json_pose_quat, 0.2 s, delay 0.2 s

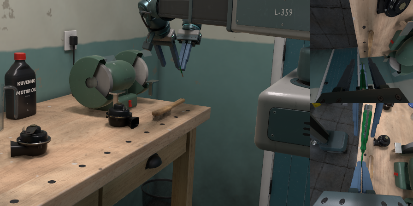R 606 -524 1076, -1 50 -87, 100 0 -1, 2. L 607 -425 1098, 0 -63 -78, 100 0 0, 40. Camera 13 922 1289, 42 -88 -22, -90 -44 4
{"right": {"position": [0.606, -0.524, 1.076], "rotation": [0.186, -0.683, -0.683, -0.178], "gripper": 0.002}, "left": {"position": [0.607, -0.425, 1.098], "rotation": [0.236, 0.666, 0.667, -0.237], "gripper": 0.040}}

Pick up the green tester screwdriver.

{"right": {"rotation": [0.185, -0.683, -0.684, -0.178], "gripper": 0.000}, "left": {"position": [0.606, -0.452, 1.098], "rotation": [0.235, 0.666, 0.667, -0.236]}}
